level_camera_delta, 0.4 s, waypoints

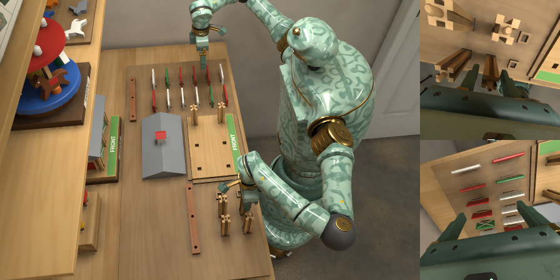R -38 995 1182, 0 100 0, 11 0 -99, 110. L 115 1096 573, 0 100 -1, -11 1 99, 46. Base. Camera 1193, 0 80 60, 100 0 0

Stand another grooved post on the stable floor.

R500500500 L500500500500500500469
